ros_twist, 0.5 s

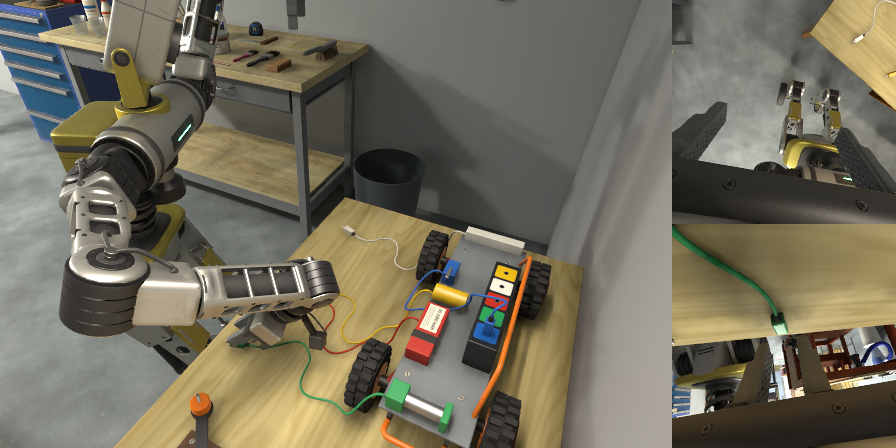R 275 -319 40, -70 8 -71, -12 -99 0, 26. L 321 244 440, 0 0 -100, 0 -100 0, 110. Base. Camera 488 -811 669, -6 79 -61, 100 7 0

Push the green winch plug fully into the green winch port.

right_twist: {linear: {x: 0.000, y: 0.000, z: -0.039}, angular: {x: 0.00, y: 0.01, z: -0.01}}
right_gripper: {position: 0.026}
left_twist: {linear: {x: 0.000, y: 0.000, z: 0.000}, angular: {x: 0.00, y: 0.00, z: 0.00}}
left_gripper: {position: 0.110}
cmd_vel: {linear: {x: 0.000, y: 0.000}, angular: {z: 0.000}}
